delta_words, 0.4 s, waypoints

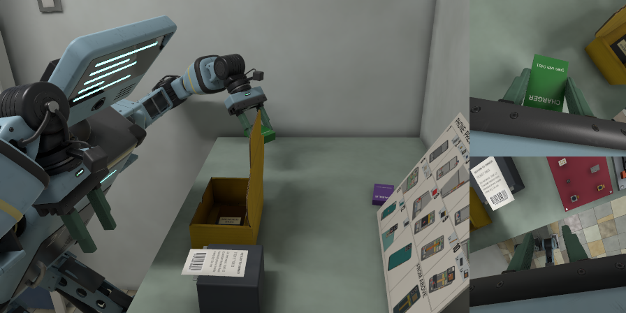R -233 361 552, 23 97 2, -31 9 -95, 44. L 45 435 1150, 37 81 -46, -81 4 -58, 53. Base. Camera 577, -3 41 91, 100 6 0

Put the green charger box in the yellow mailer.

R right 0 L left 78 up 6 near 99 tipaway 3 cw 27 tipleft 3 close 10 B500500500
